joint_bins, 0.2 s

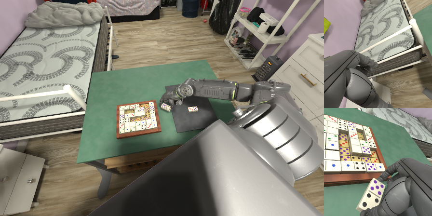R joints 12 66 -41 102 71 -34 0, 437 -297 798, -10 16 -98, 91 42 -3, 38, tips 13 4 105, 13 72 106, 6 37 54, -8 34 48, -17 33 44. L joints -55 89 75 125 80 -76 36, 434 364 1135, 0 0 -100, -100 0 0, 81, tips 13 10 103, 18 -89 104, 3 -90 105, -11 -90 102, -24 -88 86. Torso joints 760. Base. Head -35 57. Camera 110 -40 1417, 45 -31 -84, -57 -82 0

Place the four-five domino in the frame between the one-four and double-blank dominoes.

122 93 143 138 43 89 220 73 128 128 128 128 128 128 128 129 127 127 129 127 128 129 127 128 128 128 128 128 128 128 255 128 128 128 128 128 128 128 128 128 128 128 128 128 128 128 128 128 128 128 128 128
